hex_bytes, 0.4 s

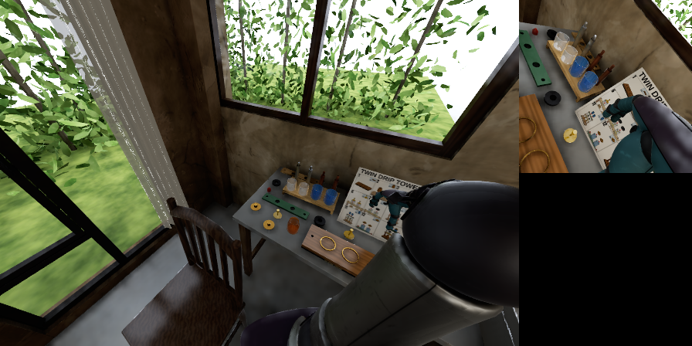R 431 493 391, 0 100 0, 2 0 100, 87, tips 15 -3 124, 24 97 126, 6 99 125, -10 40 66, -22 39 60. Base. Camera 1529, 0 62 79, 100 0 0

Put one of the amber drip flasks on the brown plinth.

3E46E1A887FC7F9B5E2217FF7E57FA8008008008007E78008008008007FD7FF7F4803803800
